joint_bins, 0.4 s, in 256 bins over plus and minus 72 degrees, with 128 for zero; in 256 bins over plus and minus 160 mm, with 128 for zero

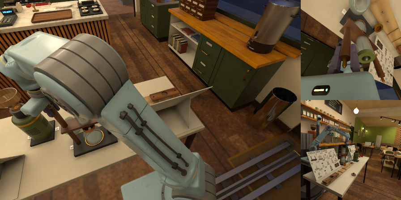R joints -54 29 -20 86 -12 79 135, 463 353 275, 0 0 -100, 82 -57 0, 20. Torso joints 459. Base. Camera 13 154 697, 62 -26 -74, -38 -92 0

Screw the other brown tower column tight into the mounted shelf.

127 127 128 130 129 126 130 108 128 128 128 128
